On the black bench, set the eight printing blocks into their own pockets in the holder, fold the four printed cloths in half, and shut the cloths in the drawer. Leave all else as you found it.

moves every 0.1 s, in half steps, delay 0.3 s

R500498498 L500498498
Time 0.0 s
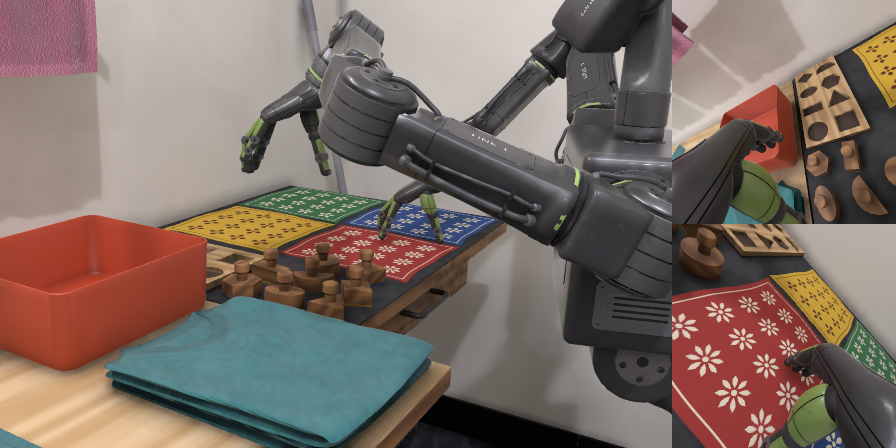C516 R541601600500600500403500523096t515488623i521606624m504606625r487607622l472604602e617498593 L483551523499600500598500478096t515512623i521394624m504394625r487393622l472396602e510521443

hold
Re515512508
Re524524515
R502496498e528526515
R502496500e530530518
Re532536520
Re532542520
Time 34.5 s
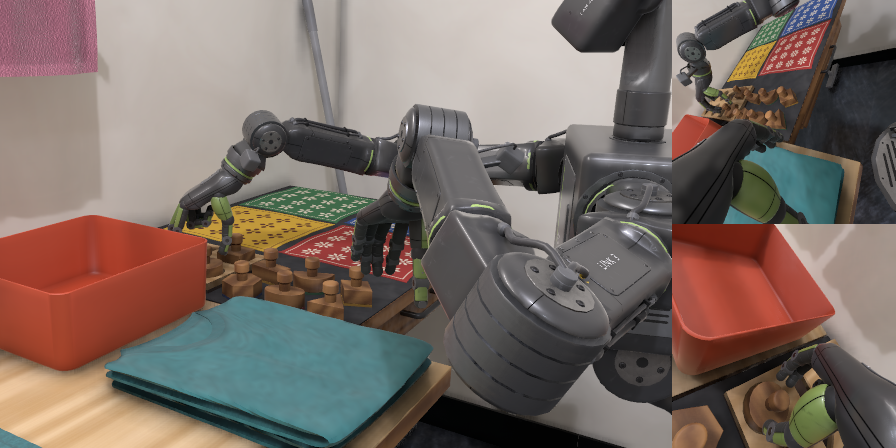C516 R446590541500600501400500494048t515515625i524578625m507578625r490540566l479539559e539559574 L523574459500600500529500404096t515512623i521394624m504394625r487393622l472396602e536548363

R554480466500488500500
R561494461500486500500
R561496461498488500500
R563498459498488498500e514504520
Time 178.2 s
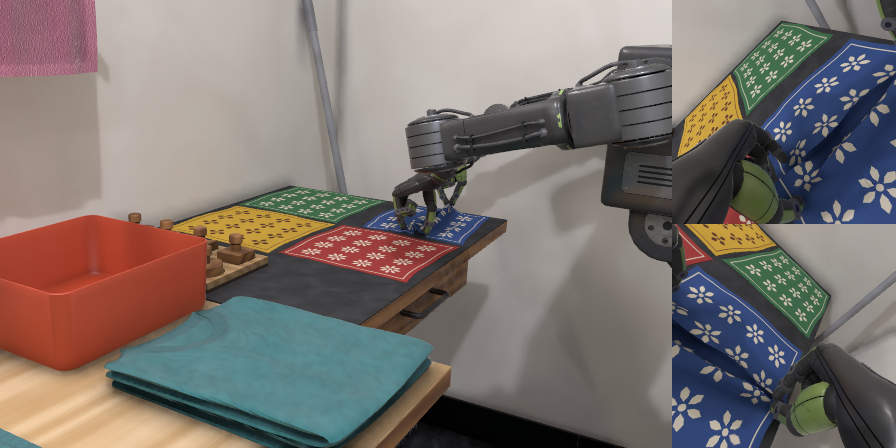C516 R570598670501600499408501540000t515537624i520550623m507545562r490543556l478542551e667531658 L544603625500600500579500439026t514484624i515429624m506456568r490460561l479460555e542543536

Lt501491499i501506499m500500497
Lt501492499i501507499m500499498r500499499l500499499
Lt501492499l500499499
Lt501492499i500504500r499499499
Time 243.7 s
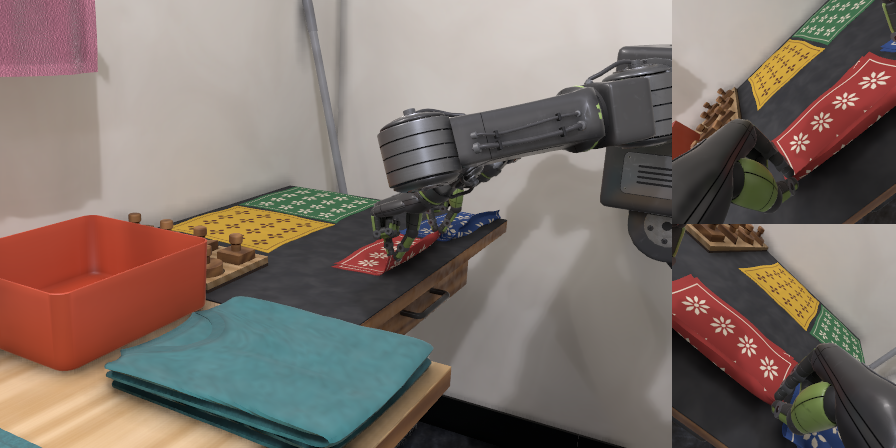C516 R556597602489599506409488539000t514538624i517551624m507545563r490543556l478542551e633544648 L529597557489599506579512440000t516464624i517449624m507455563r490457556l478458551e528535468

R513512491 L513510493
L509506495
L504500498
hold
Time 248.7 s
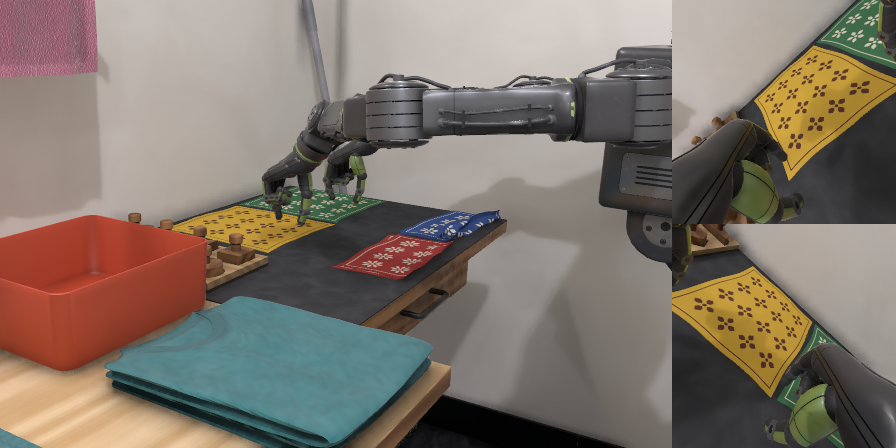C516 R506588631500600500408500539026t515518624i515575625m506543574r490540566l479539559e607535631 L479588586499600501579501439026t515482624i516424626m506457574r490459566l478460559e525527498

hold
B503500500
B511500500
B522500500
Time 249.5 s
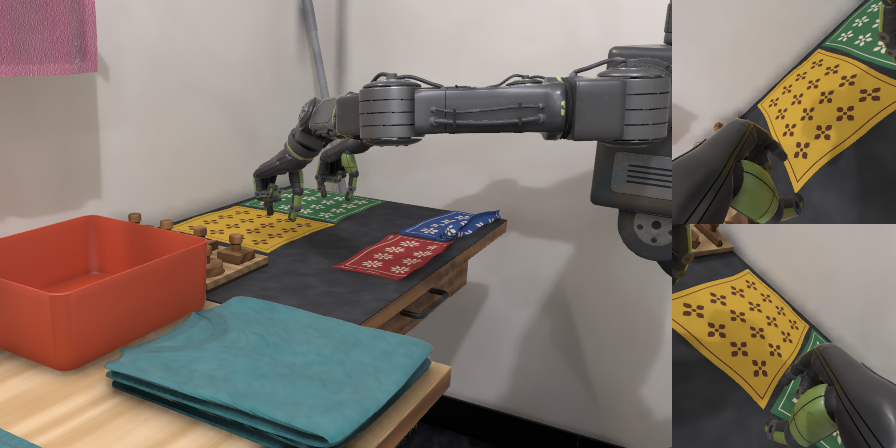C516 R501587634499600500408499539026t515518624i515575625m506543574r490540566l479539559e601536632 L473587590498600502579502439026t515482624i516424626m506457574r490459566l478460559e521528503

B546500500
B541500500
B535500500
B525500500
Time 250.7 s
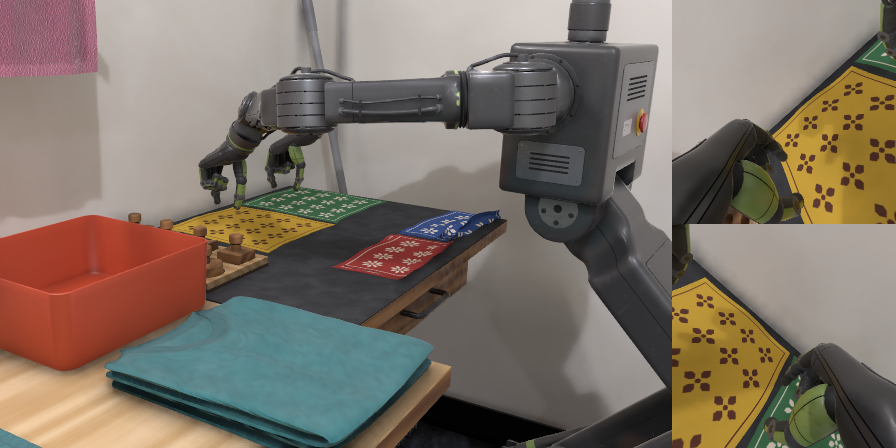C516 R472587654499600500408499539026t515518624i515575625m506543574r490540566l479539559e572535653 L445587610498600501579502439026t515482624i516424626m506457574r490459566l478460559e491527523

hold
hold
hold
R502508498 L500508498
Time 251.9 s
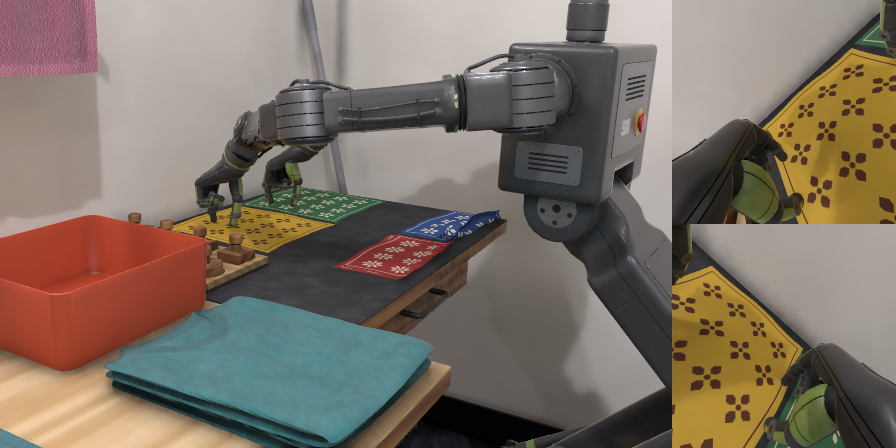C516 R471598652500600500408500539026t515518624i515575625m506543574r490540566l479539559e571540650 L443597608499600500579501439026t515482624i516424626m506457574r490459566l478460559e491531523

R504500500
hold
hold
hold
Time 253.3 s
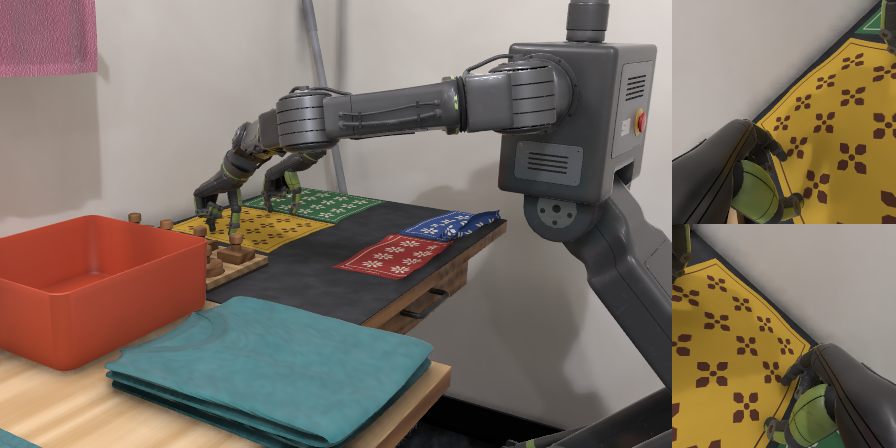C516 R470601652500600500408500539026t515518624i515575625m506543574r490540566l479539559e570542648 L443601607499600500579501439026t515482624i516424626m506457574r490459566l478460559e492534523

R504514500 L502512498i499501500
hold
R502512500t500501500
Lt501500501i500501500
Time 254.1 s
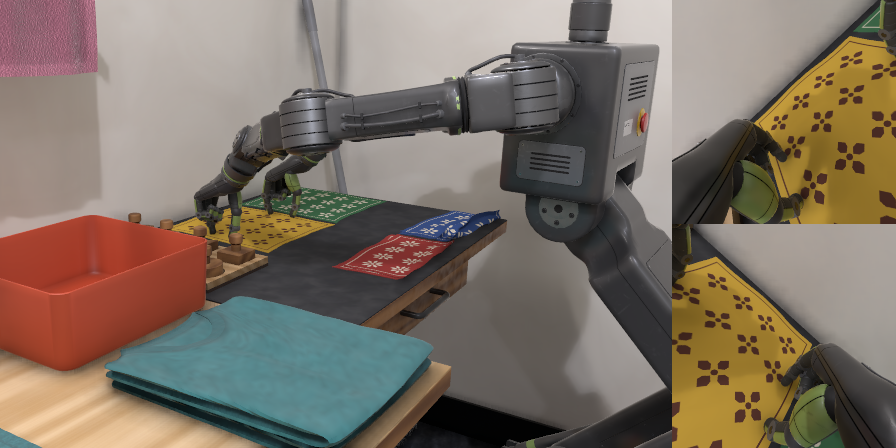C516 R470602652499600500408500539027t515517624i515575625m506543574r490540566l479539559e569543646 L443603607499600501579502439026t514482624i515425625m506457574r490459566l478460559e492535524

L502508496t502499501
Rt500502500
Rt500504500i500497500m500500499 Lt502499500
Rt500509499i500492499m500500497r500500498l500500498
Rt501514498i501487498r500500497
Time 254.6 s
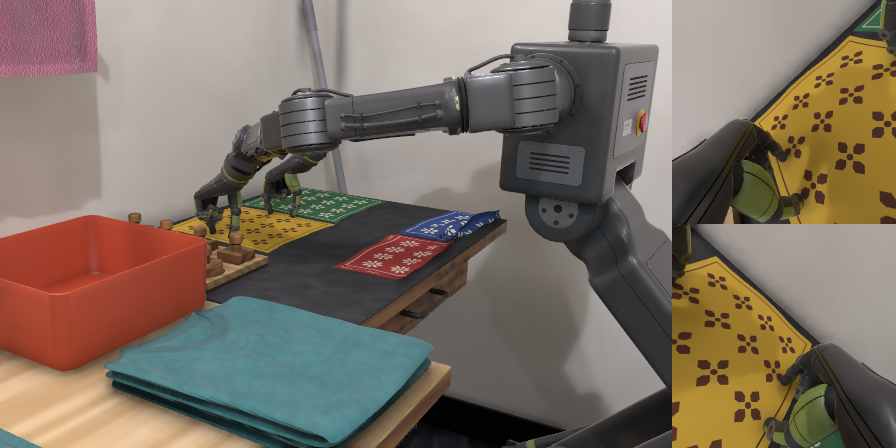C516 R471602652500600500408500539027t515518624i515575625m506543574r490540566l479539559e569543647 L443603607499600501579501439026t514482625i515425625m506457574r490459566l478460559e492535524

Rt501512498i501490498m500500497r500500497l501500497 L502510498498500498500
R502508500t501510499i500497500m500500497r500500497 Lt502499500
R500508502500500500500t500506500m500500497r500500497l501501498 L502508498498498498500
Rt500505500i499503501m500500497r500500497l500501498
Rm500501498r500501498
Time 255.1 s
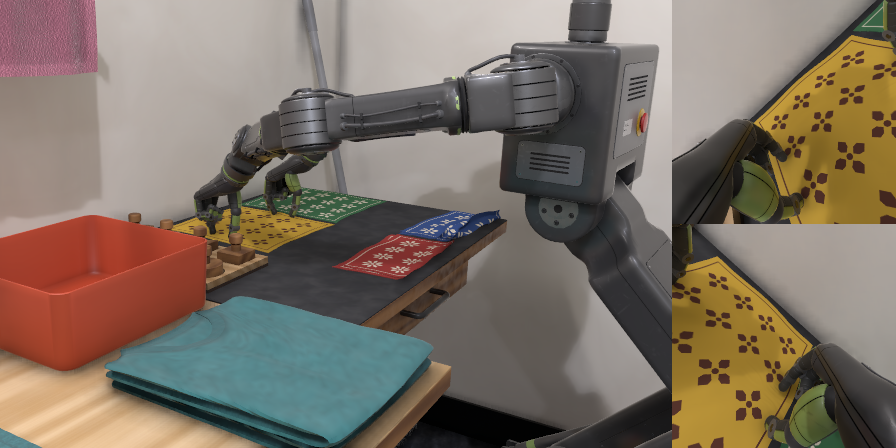C516 R471603652500600500408500539018t515521624i516564624m506543571r490540563l479539557e569543647 L443603607500600500579500439026t515481625i515424625m506457574r490459566l478460559e492535524

R502508500m500501500r500501500
Rt501505500m500500502r500500502l500500501 L502510496t501500499
Ri500502501m500500503l500500502
Rt501504500r500500502
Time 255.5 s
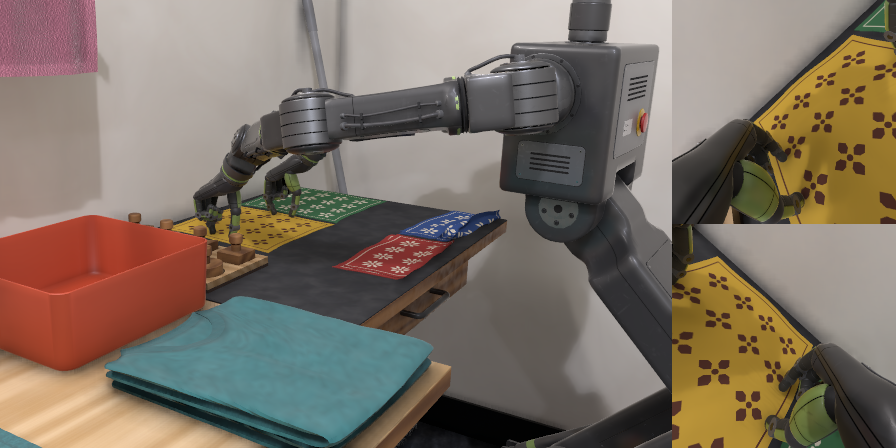C516 R471602652500600499408501539019t515520624i516566624m506543568r490540560l479540555e569543646 L443603607500600500580500439025t515481625i515425625m506457574r490459566l478460559e492535525

Rm500500502r500500502l501499502
Rm500500502 Lt499500500
Rt501509499i500497499 Lt499497501i500505500
Rt501513498i500493498m500500498r500501498l500501499
Rt501514497i501492498m500500497r500500497l500500498 Lt499496500
R502506502m500500497r500500497l501501498 Lt499495500i500506500
Rt501513498m500500497r500500497l501501498 Lt500495500
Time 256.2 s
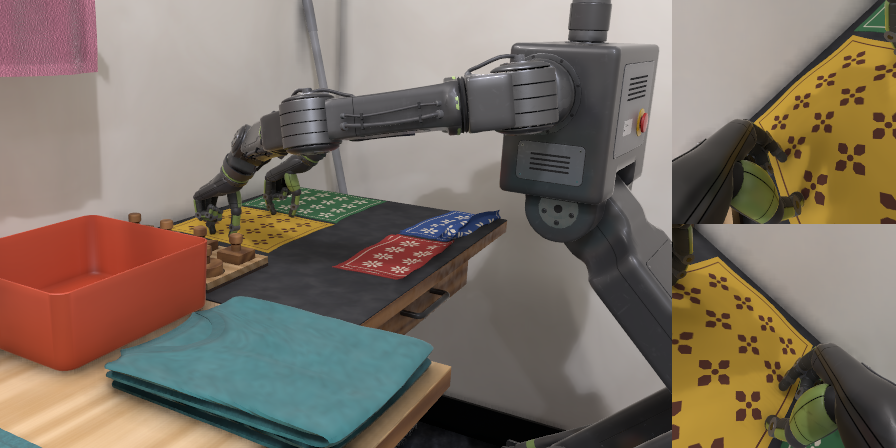C516 R471602652500600499408500539020t515521625i516567625m506544571r490540563l479539557e569543646 L443603607500600501580500440024t516481624i515425625m506457574r490459566l478460559e492535525

Ri500498500m500500497l500501498 Lt500496500
R502506500i500498500m500500497r500501497l500500498 L505510495t500495500
Rt501508499i500498500m500500497l500500498 Lt500495500i501502500
R502498500500500500500t500498501i499503502m500500509r500499508l500499506 L500498500500500500500t500495500
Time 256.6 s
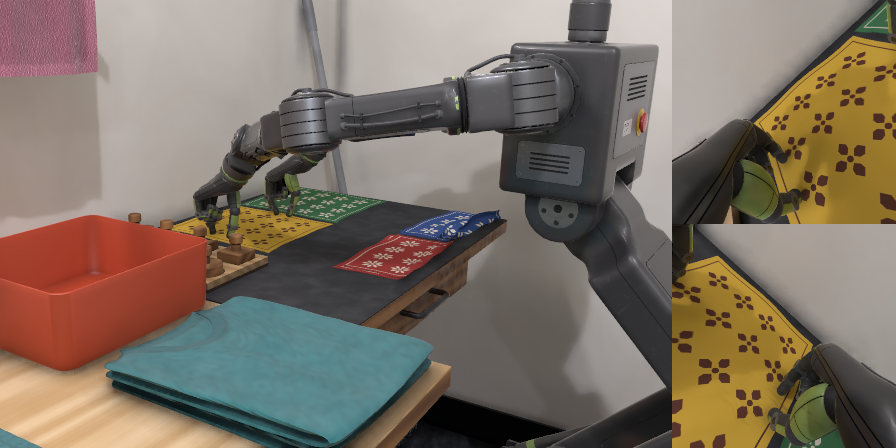C516 R471603652500600499408501539008t515529623i517559623m506544568r490541560l479540555e569543647 L442603608500600501580501439019t515476625i514427626m506457574r490459566l478460559e492535525

Ri499503502 Lt500495500
Ri499501502 Lt500495500
Rt500498500i500498501 L504498498t500495500
Ri500496500 Lt500494499
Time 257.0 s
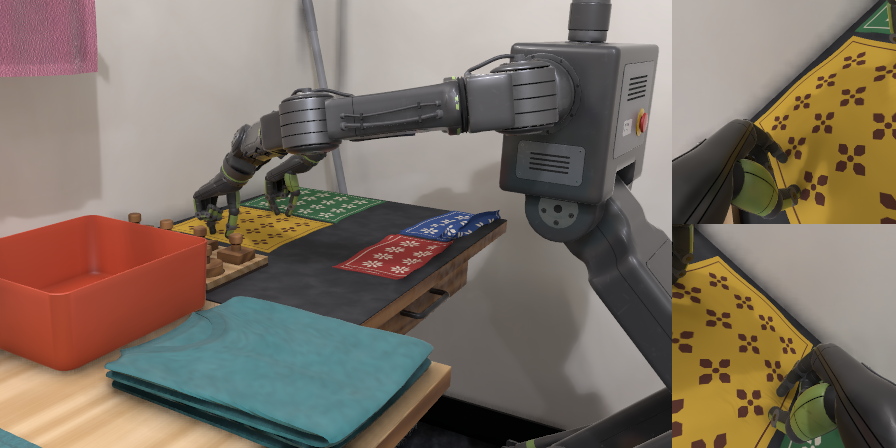C516 R471602652501600499408501539005t515531624i516558624m507543566r490541559l479540554e569543647 L442603607500600501580501440015t515471625i515427626m506457574r490459566l478460559e492535524

Ri500494500 Lt500494499
Ri501494500 Lt500495500
Ri501493499
Ri501492498 L504496498t500497500
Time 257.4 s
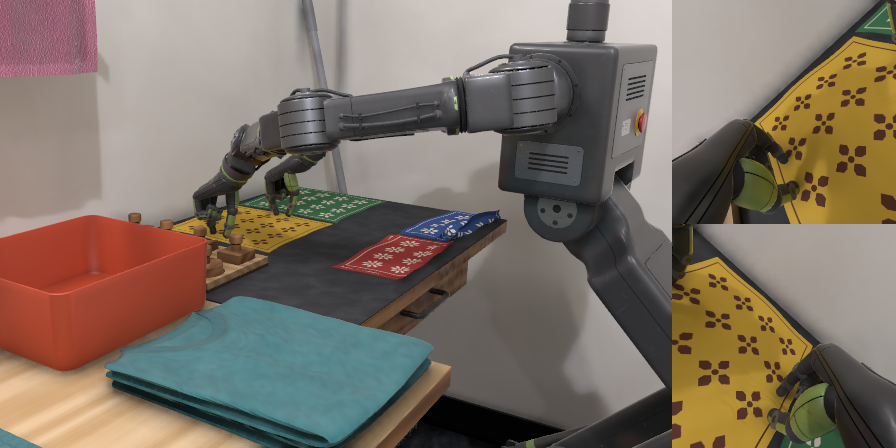C516 R470602652500600499408500539008t515528624i516558626m507544574r490540566l478539559e569543647 L442603608500600501580501440009t515467625i515428626m506457574r490459566l478460559e492535524

Ri501493498 L504494498t500495500
L502492500t500495500
L502492500t500494500
Rt500502500i500501500
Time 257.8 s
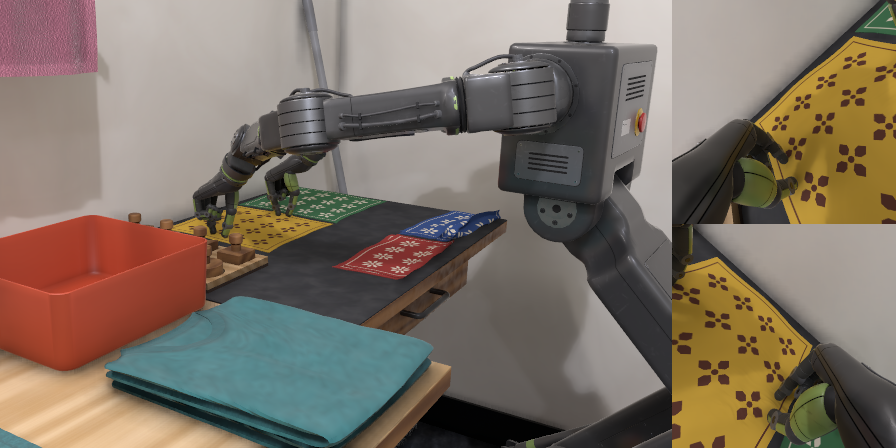C516 R470602652500600499408500539005t515528624i516552626m507544574r490540566l479539559e570543647 L442603607500600501580501440004t515462625i515428626m506457574r490459566l478460559e492535524

Rt501507499i501497499m500500498r500500498l500500499 Lt500496499
Rt501511498i501493498m500500497r500500497l501500497 Lt500498499i500506499
Rm500500497 L504498500t500502500i500504500
Rt501508498i501494498m500500497r500500497l501501497 Li500506499
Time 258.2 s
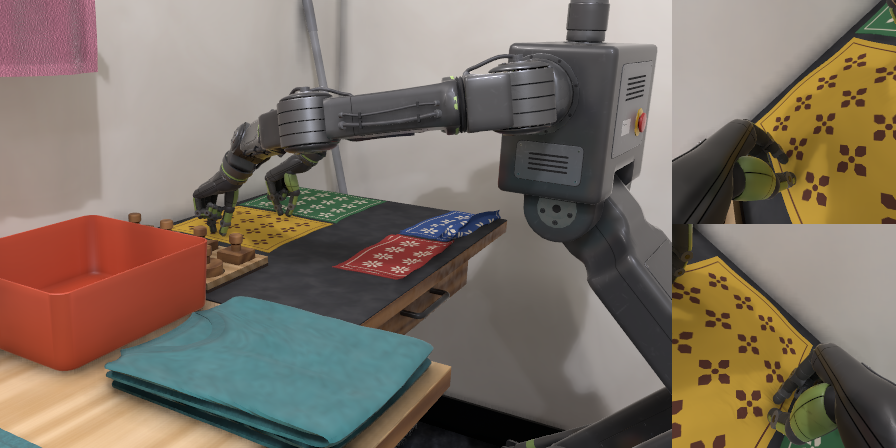C516 R471603652500600499408501539002t515529624i517548624m507544575r490540566l479539559e570543647 L442602607500600501580500440000t515455625i515428626m506457574r490459566l478460559e492534524

Rt500510498i501493497m500500497r500500497 Li500505500
Rm500500497r500500497l500500498 Lt500521500i500497500
Rm500500497r500500497l500500498 L504498497t500525500i499490500
Rt501510497m500500497r500500497l500500498
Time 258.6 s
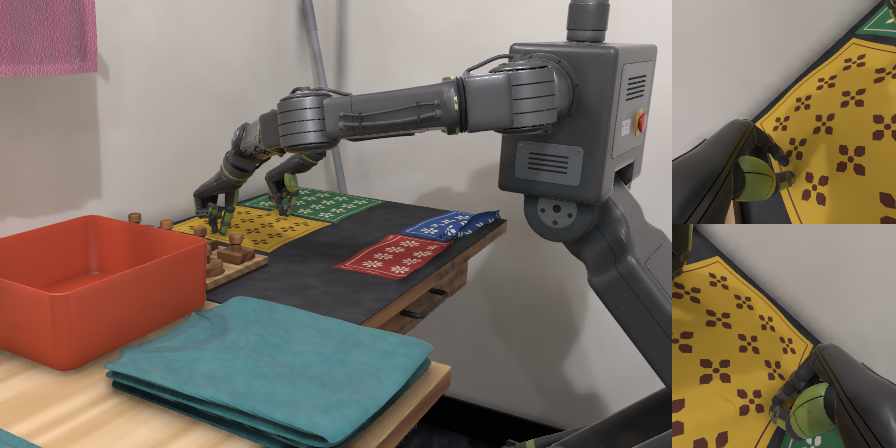C516 R471603652501600499408501539000t515533624i518544623m507544571r490540563l479540556e570543647 L443602607500600501580501439000t515455624i516433626m506457574r490459566l478460559e492534524

Rm500500497l500501498 L504498497498500500500
Rm500500497r499501498l500501498 L506496499t500504500
Rt501510497m500500497
Rm500501498r500501498l500501499 Lt500501500
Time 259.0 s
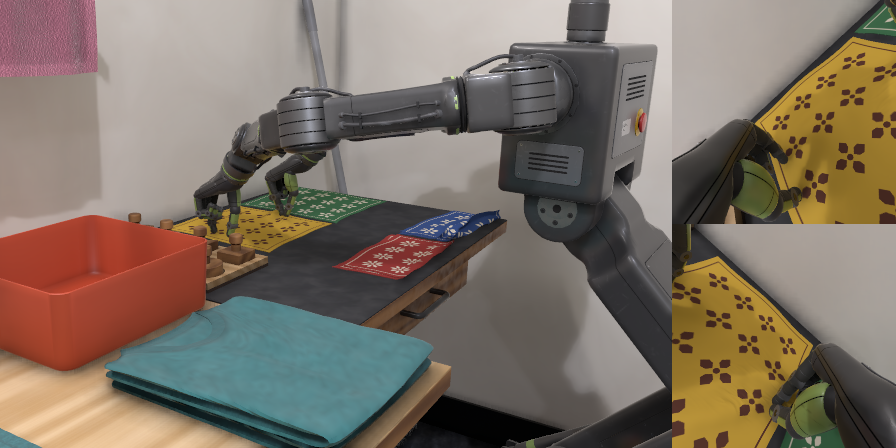C516 R471602652501600499408501539000t515534624i518544623m507544567r491540559l479540554e570543647 L443602607500600501580501439021t515478625i515426625m506456574r490459566l478460559e492534523

Rr500501499 L502498500
Rm500501499
Rr500502499
hold
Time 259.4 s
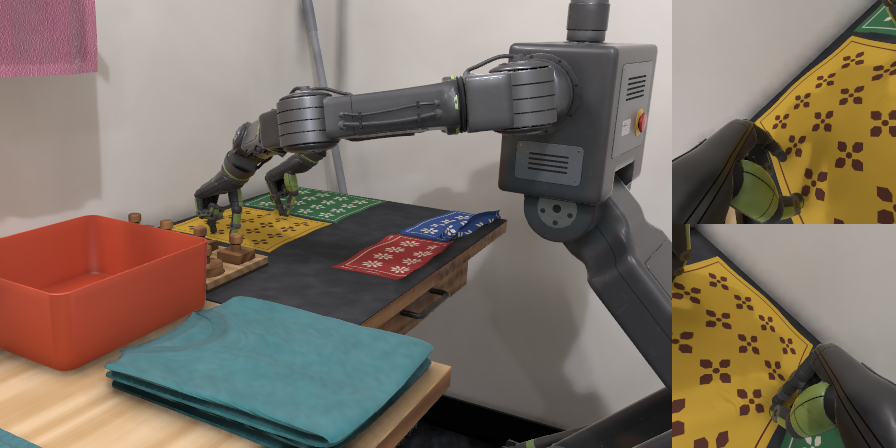C516 R471602652500600499408501539000t515534624i518544623m507545563r490541557l478542551e570543647 L443602607500600500580500439026t515481625i515425625m506456574r490459566l478460559e492534523

R502502500 L502500500
R502504500 L502506500
R502508500 L502512500
L502514500
R504510500 L502516498
L502514498
R502510502
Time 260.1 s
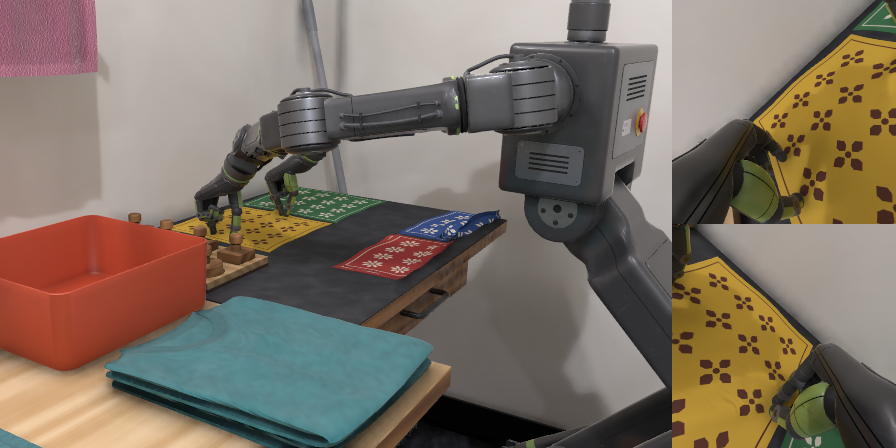C516 R470603652500600499408500539000t515534624i518544623m507545562r490543556l478542551e569543647 L443603607500600500580500439026t515482625i515425625m506456574r490459566l478460559e492535524

Lt501499500
L504512498i501499501
Lt501498500
hold
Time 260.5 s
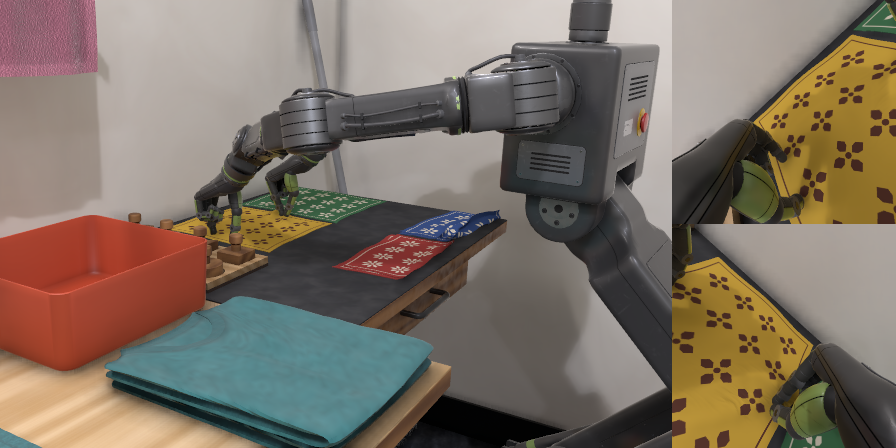C516 R471603652500600499408500539000t515535624i518545623m507545562r490543556l478542551e569543646 L443603607500600500580500440026t515482624i515426625m506456574r490459566l478460559e492535524

L504512498
hold
Li500498500
Lt501497500
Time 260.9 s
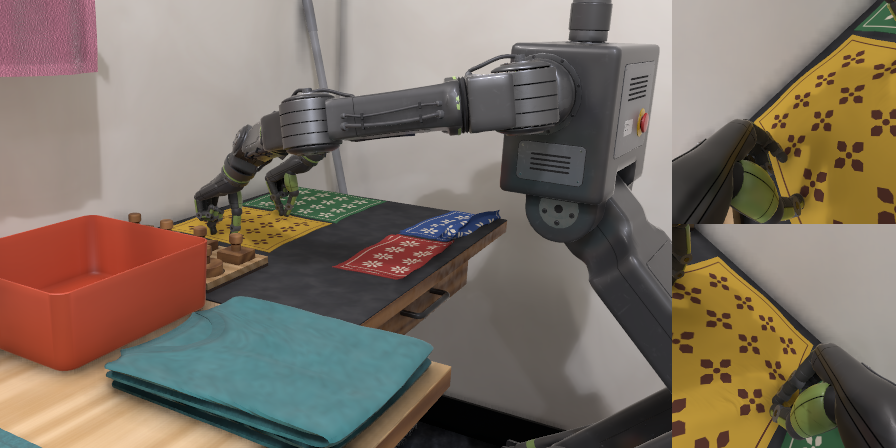C516 R471603652500600499408501539000t515534624i518544623m507545562r490543556l478542551e569543646 L443603607499600501580501440026t515482624i515426626m506457574r490459566l478460559e492535524

hold
R502506500 Li500498500
R502500502
R500494502
R500492502
Lt501496500i500497501
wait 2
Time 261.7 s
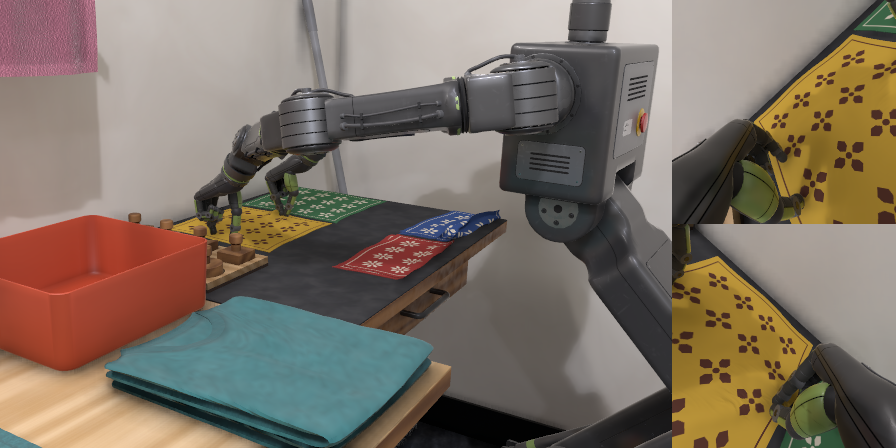C516 R471602652501600499408501539000t515535624i518545623m507545562r490543556l478542551e569543646 L443603607500600500580500440026t515483625i515426625m506457574r490459566l478460559e492535524

Lt501496499
Ri501496498 Li500496500
hold
Rt501507499i500498499r499501499l500500499 Lt501497500
R500500500t501502500i500501500m500500501r499500501l500499500
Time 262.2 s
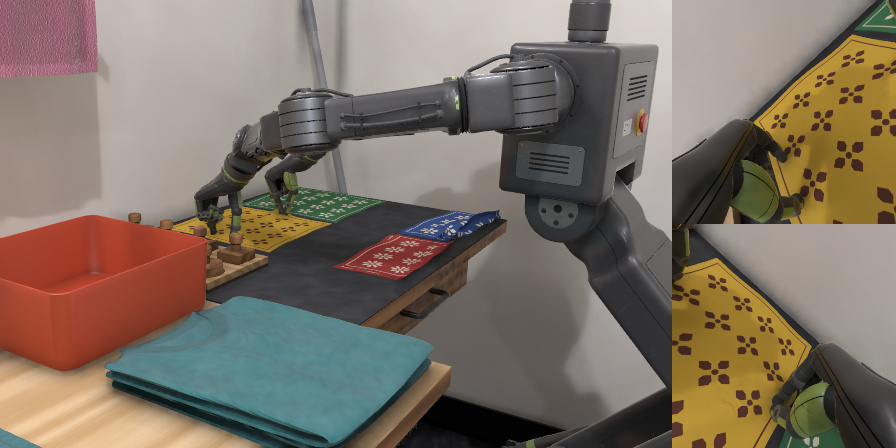C516 R470602652500600499408501539000t515535624i518545623m507545562r490543556l478542551e569543647 L443603607500600500580501440025t515482624i515426625m506457574r490459566l478460559e492535524

Rm500499503r500499502l501499502
Rm500499504r500498503l501499503
R502498500t500502499r500499503
Rm500500502 Li501496501
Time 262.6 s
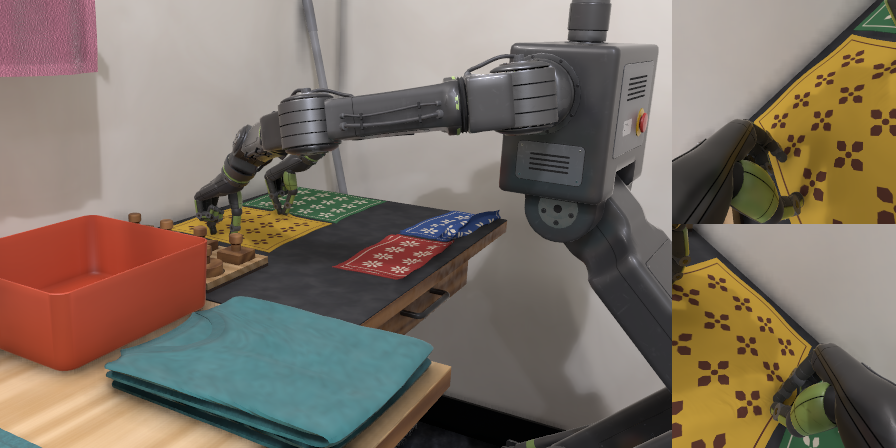C516 R470602652500600499408500539000t515536624i517548624m507545563r490543556l478541551e569543646 L443603607500600500580501440025t515481624i515425625m506457574r490459566l478460559e492535524

R500496502t500498500i499503501m500500503r500500502l500500502 Lt501498500
R500492502t500490501i498516502m500499505r500500503l501498503
R500490500t500484501i497524501m500500506r500501504l500499502
R500490502t500485501i498522500m500500505r500499505l500500502 Lt500498500i500495501
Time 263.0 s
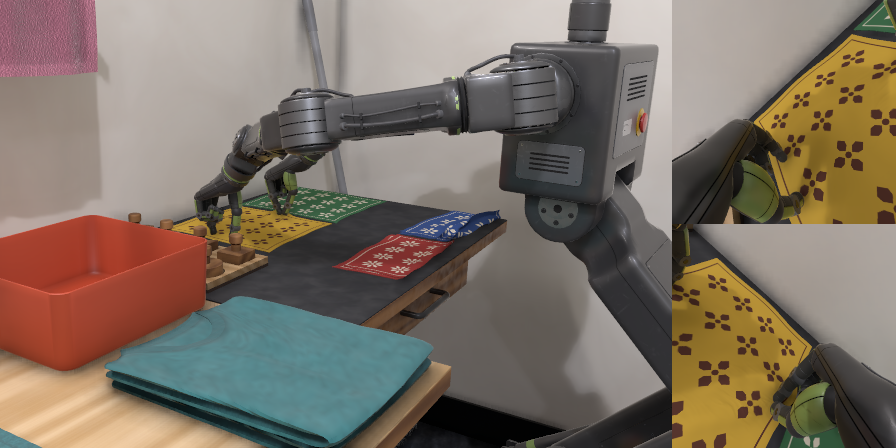C516 R470602652500600499408501539000t515536624i518549624m507544567r490542560l479541554e569543646 L443603607500600500580500440025t515481624i515425625m506457574r490459566l478460559e492535524

R500492502t500491500r500498504l500500502
R500494500
R500496500l500500502
Lt500499500
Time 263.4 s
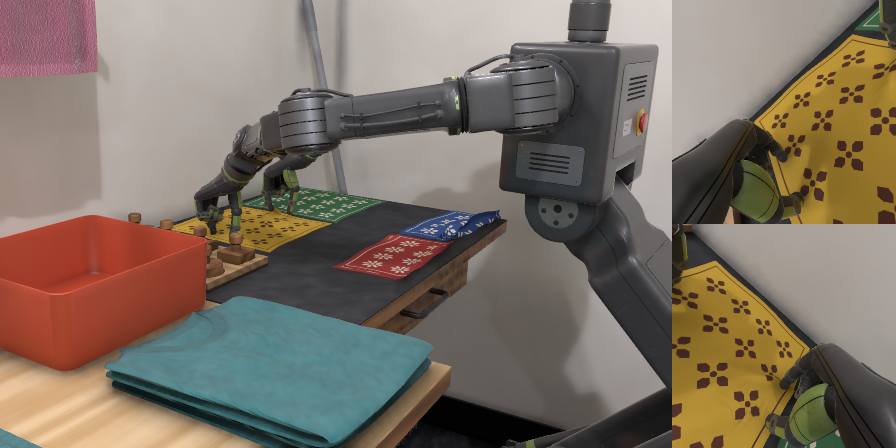C516 R470600652500600499408500539022t515521625i515572626m507544574r490541565l478540557e569542646 L443603607500600500580501440025t515481624i515426625m506457574r490459566l478460559e492535524

Rl501500501
Li500494501
R502500500
R502504500
R502506500
R502506500
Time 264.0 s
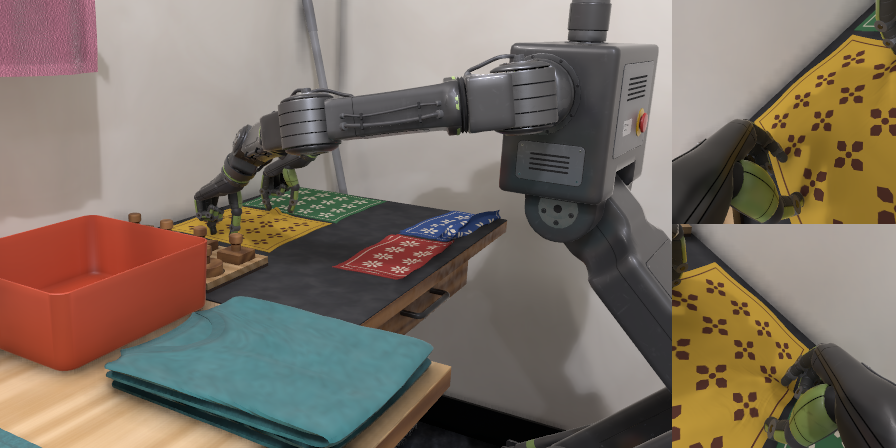C516 R470600652500600499408501539026t515518625i515575626m507544574r490540566l479539559e568542646 L443603607499600501580501440025t515481624i515426626m506457574r490459566l478460559e492535524

hold
Li500493500
Lt499500500
hold
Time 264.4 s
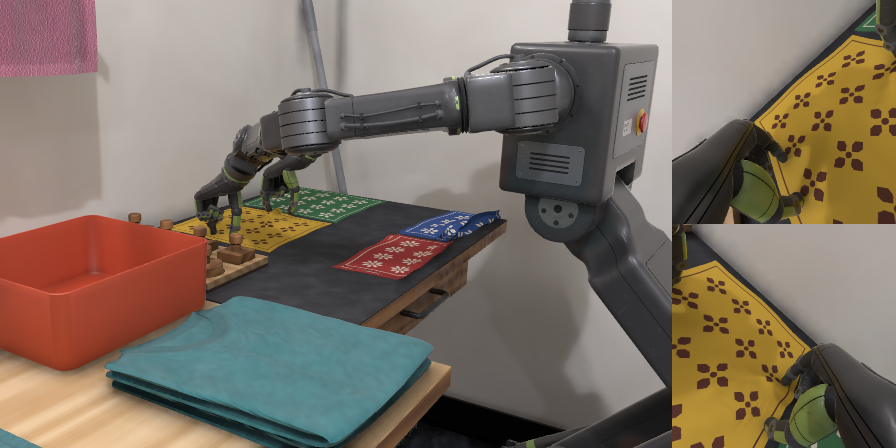C516 R470601652500600499408501539026t515518625i515575626m507544574r490540566l479539559e568542646 L443603607499600501580501440025t515481624i515426626m506457574r490459566l478460559e492535524

R502500502
R502504502
R502512500
R502514498
R502516498 Li499493500
hold
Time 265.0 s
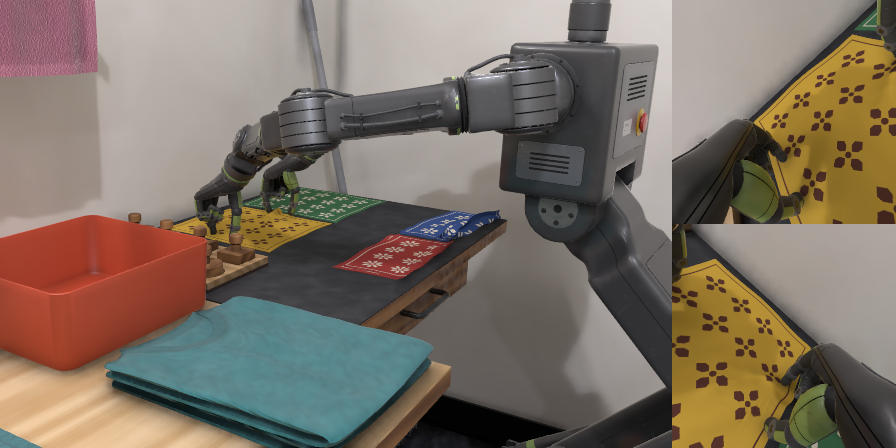C516 R470602652500600499408501539026t515518625i515575626m507544574r490540566l479539559e568543645 L443603607500600500580501440025t515481624i515425625m506457574r490459566l478460559e492535524

Rt501501500i501501500 Lt500501500
R504514500 Lt500502500i500495501
R504512498 Lt501502500
R502512498500500498500 Li500495501
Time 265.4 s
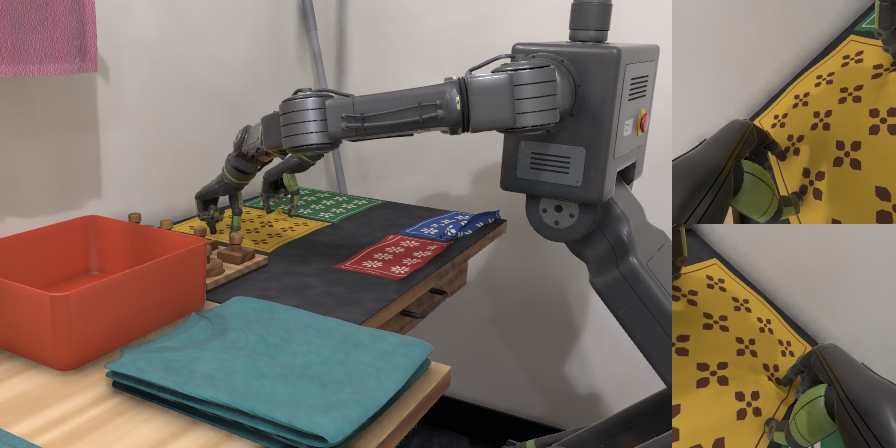C516 R469602652499600500408500539026t514518624i514575625m507544574r490540566l479539559e568543645 L443603607500600500580501440025t514480624i515423625m506457574r490459566l478460559e492535524

R502510498t501501500 Li500495501
Rt501502500 Lt501502501
hold
hold
Li500495500
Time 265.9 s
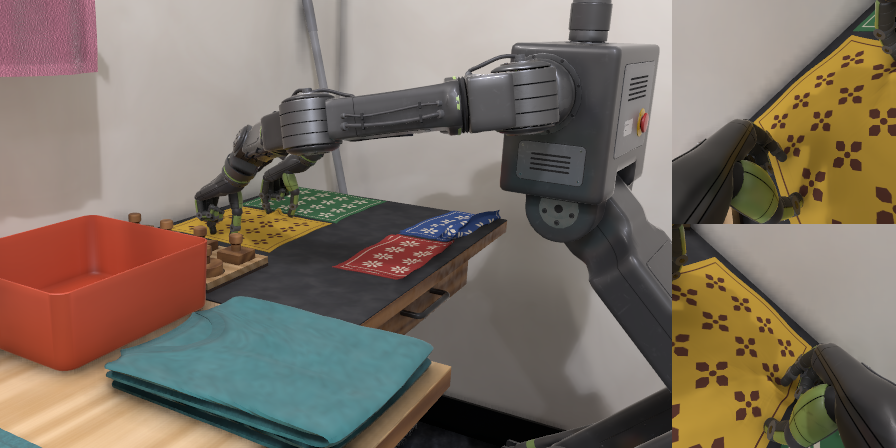C516 R469602652500600500408500540027t515518624i515575625m507544574r490540566l479539559e568543644 L443603607499600501580501439025t514481624i515424625m506457574r490459566l478460559e492535524

Rt500506500i500497501 Lt501496500i500503500
L502512498498500500500t500495500i500505500
Ri500495500 L502510498
Rt500506500i500493500 Lt501498500i501507500
Li501508499
Rt501506500i501498500
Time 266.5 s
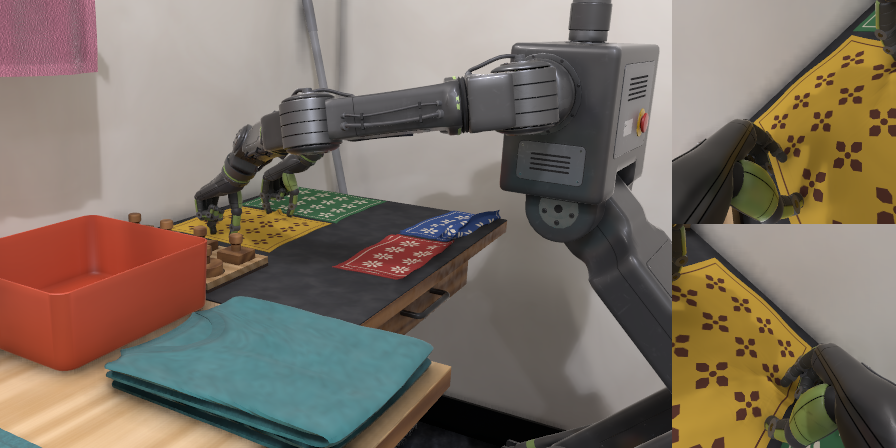C516 R469602652500600500408500540023t515520625i515573626m507544574r490540566l479539559e568543644 L443603607499600500580501439025t514481625i515425626m506457574r490459566l478460559e492535524

Rt501506499i501492499 Lt501493499
Rt501511498i502487498m500500498r500501498l500500498 Lt501489498i501508498m500500497r500500498l501500498
Rt501513497i502485497m500500497r500500497 Lt501487498i501508498r500500497
Ri502486497m500500497r500500497l500500497 Lm500500497l501499497
Rt501506499i502488497m500500497r500500497 Lt501488498m500500497r500500497
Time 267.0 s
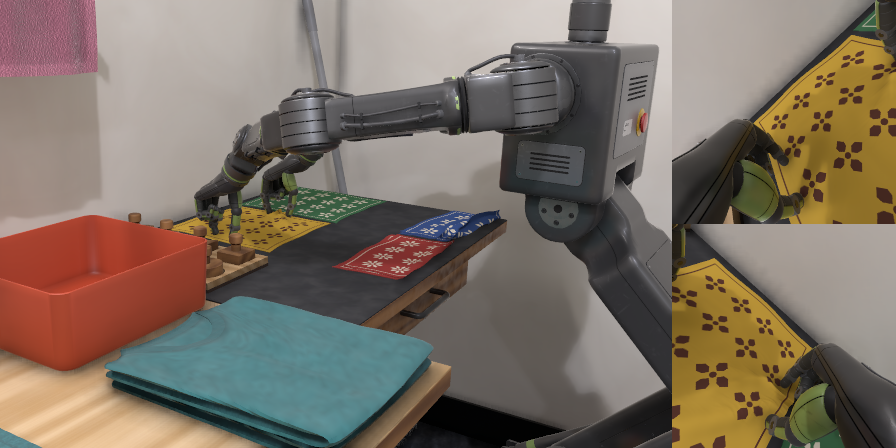C516 R469602652500600500408500539021t514522625i514572626m507544574r490540566l479539559e568543645 L443603607500600500580500439022t514481625i515432625m506457574r490459566l478460559e492535524

Rm500500497r500500497l501501498 L500508498t501487498i500502500m500500497r500500497l500500498
R502498500500500500500i501492498m500500497r500500497l501501498 L500498500500500500500t501499500i499498502m500500504r500500504l500501503
Rt500502499i501492498m500500497r500500497l500501498
Rt500503499m500500497l500500498 Li499500501
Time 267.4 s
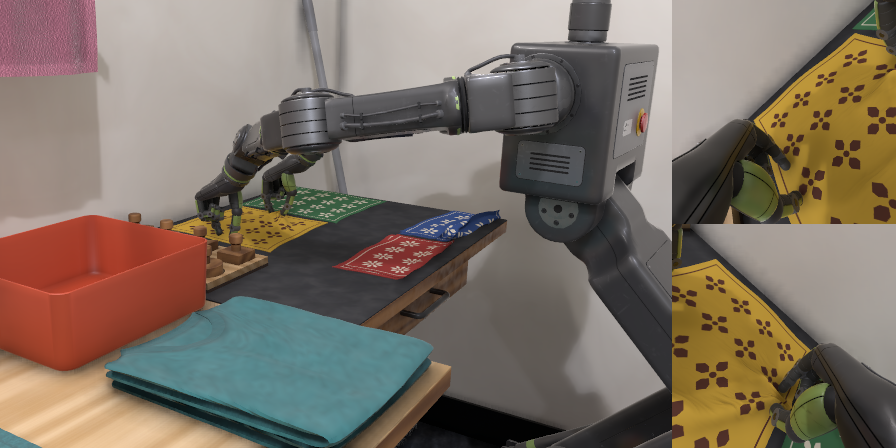C516 R469603652499600500408499539005t516534622i515564625m507544570r490540563l479540556e568543644 L443603607500600500580499440016t514479624i516439623m506457570r490459562l479460556e492535524

Ri500497500m500500497r500501497l500500498 Li499501501
Rt500503500m500500497l500501498 Li500501501
Rm500501498l500501498 Li500503501
Rt500503500i500497500r500501499 Li501504500
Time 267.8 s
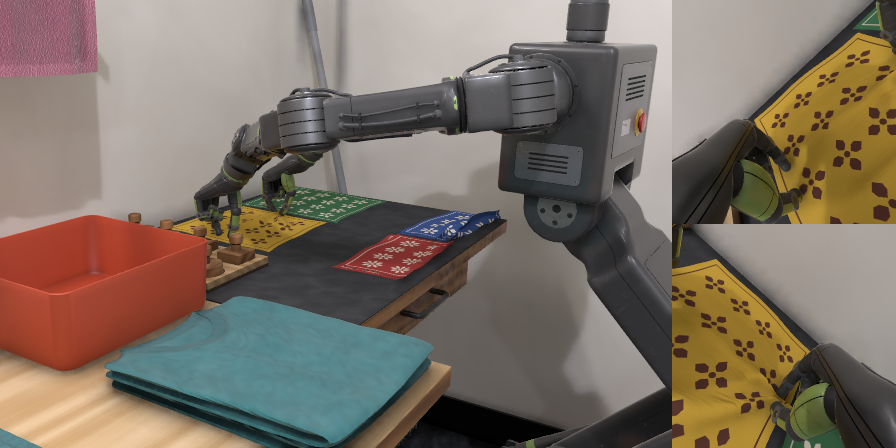C516 R469603653500600500408500540000t516536622i517555623m507544566r490540560l479541554e568543645 L443603607501600499580499440013t515477624i516440625m506457574r490460566l479461559e492535524

R502498500t500503499m500501499 Li501506500
Rt500504499i501496499r499501499 Li501507499
Rt500505499i501496499r499501499 Li501508499
Li501507498
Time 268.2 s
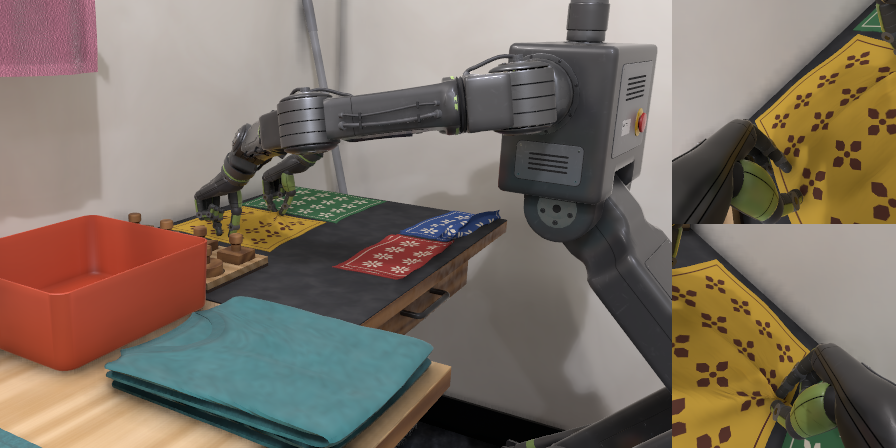C516 R469603652500600500408500539000t516538622i517554623m507544563r490541557l478542551e568543645 L443603607500600500580500439013t515478624i516441626m506457574r490459566l479461559e492535524

Ri500495499r500501499 Li501507498
Rt500508497i501492497 Lt500496500i499494500
Rt501512496i502488495 L504494500t500504500i498469498
Rt501513496 L504492500t500506500i498465497
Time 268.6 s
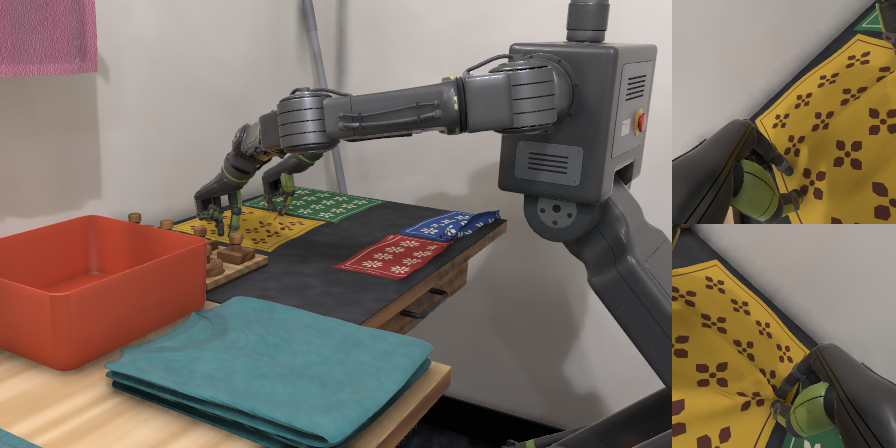C516 R469603653500600500408500539000t516538623i517554624m507545563r490542556l478542551e568543645 L443603607500600500580500439011t515478624i517447626m506457574r490459566l479461559e492535524

Ri502488495 L502490500t500506500i499472496
Lt500502500i500496501
R504498500t501513495i502487495 L502494500i500507503
R504496500t501514495 Li500509503
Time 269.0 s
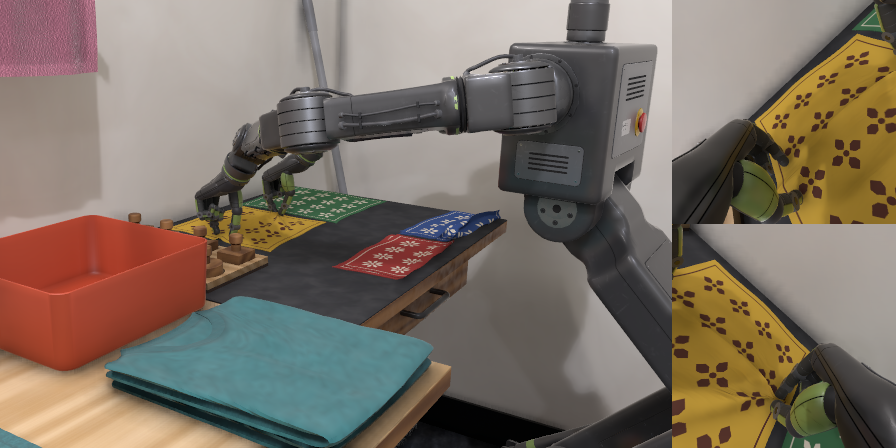C516 R469603652500600500408500539000t516538623i517553624m507545563r490543556l478542551e568543645 L443602607501600499580499439024t515480624i515425624m506457574r490459566l479461559e492534524

L502496500
R504494500
R504490498 Li500501500
R504488498 L504496500500500502500
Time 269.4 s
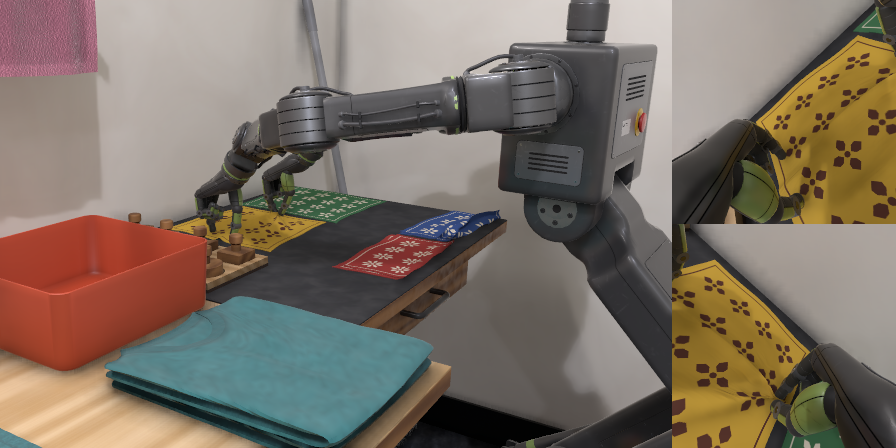C516 R469602652500600500408500539000t516538623i516554624m507545563r490543556l478542551e568543645 L443602607501600500580499439027t515482624i515423625m506457574r490459566l479461559e492534523

R504486498
R504482498
R504480498 L502498500502500500500
R504480500
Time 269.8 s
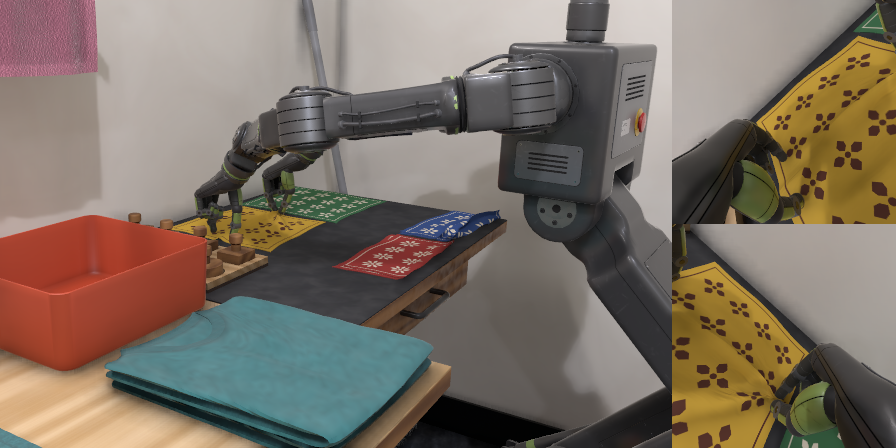C516 R469601652500600500408500539000t516538623i516554624m507545563r490543556l478542551e568543646 L443601607500600500580500439026t515482624i515424626m506457574r490459566l479461559e492534523

R504478498
R504478498
L504496498500500502500
hold
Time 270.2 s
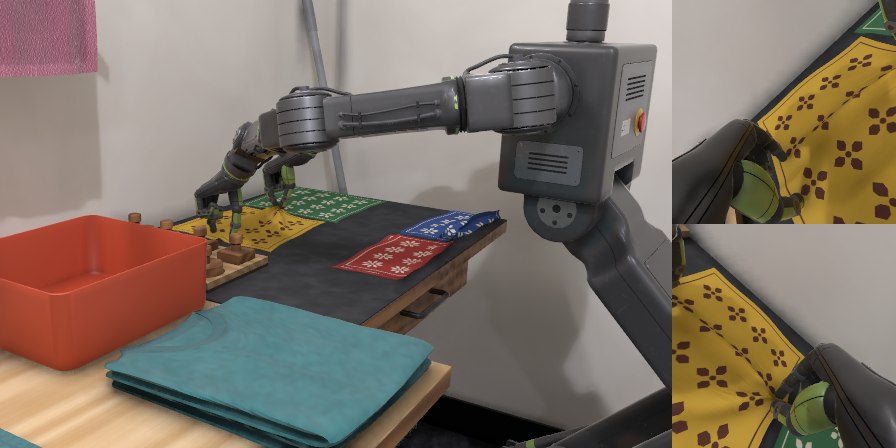C516 R469598652500600500408500540000t516538623i516554624m507545563r490543556l478542551e569541647 L443602607500600500580500440026t515482624i515424626m506457574r490459566l479461559e492534523

R504498498
hold
hold
hold
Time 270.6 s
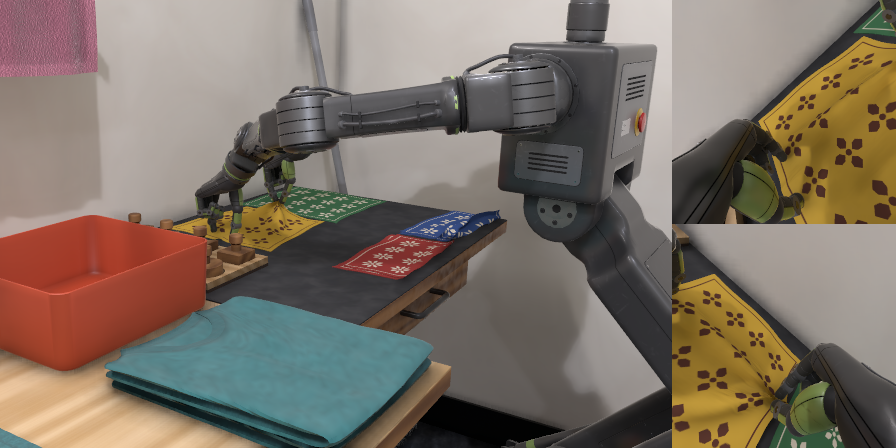C516 R469595652499600500408500540000t516538623i516554624m507545563r490543556l478542551e569540648 L443601607499600500580501440026t515482624i515424626m506457574r490459566l479461559e492534523

hold
R504496500
hold
R504496498
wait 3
L502502502
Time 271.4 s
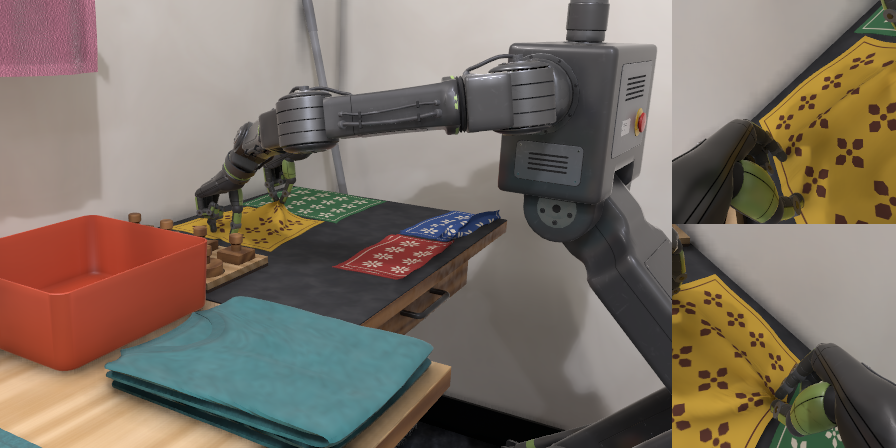C516 R469595652500600500408500540000t516538623i516554624m507545563r490543556l478542551e569540648 L443601607499600500580501440026t515482624i515424626m506457574r490459566l479461559e492534523

L502508502
L502514502
L502514500
L502516498
Lt501498500
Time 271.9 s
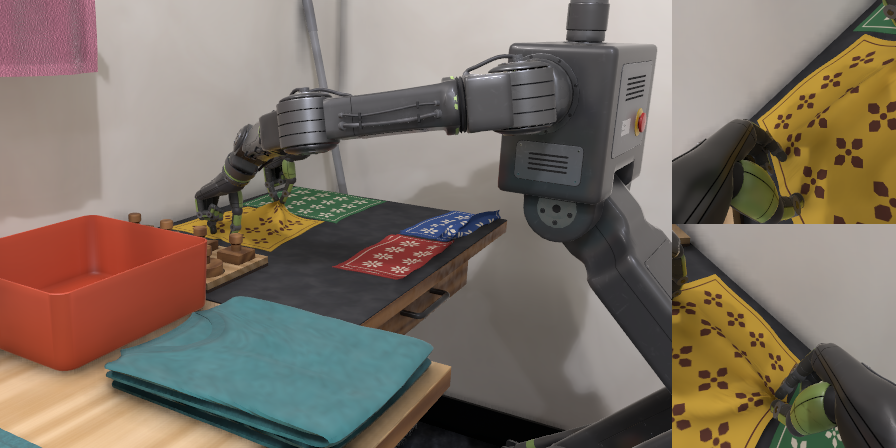C516 R469595652500600500408500540000t516538623i516554624m507545563r490543556l478542551e569540648 L443603607499600500580501440026t515482624i515425626m506457574r490459566l479461559e492534523

L502514498
L502512498t501497500
hold
L504510497t501496500
